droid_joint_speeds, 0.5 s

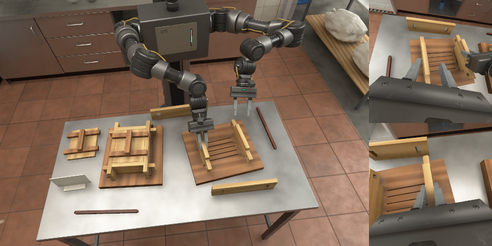R joints 104 -8 -120 79 -61 -23 -6, 675 16 905, 68 -2 -73, 5 -100 7, 18. L joints 103 43 -93 121 -68 -28 -32, 601 210 1001, 68 -19 -71, -27 -96 0, 47. Torso joints 664. Base. Camera 1225 -148 1849, -59 9 -80, 19 98 -3

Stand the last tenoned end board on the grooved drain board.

[-0.03, 0.03, -0.01, 0.03, 0.06, -0.09, 0.04, 1.00, 0.00, 0.00, 0.00, -0.01, 0.00, 0.00, -0.01, 0.58, 0.000, 0.000, 0.000, 0.000]
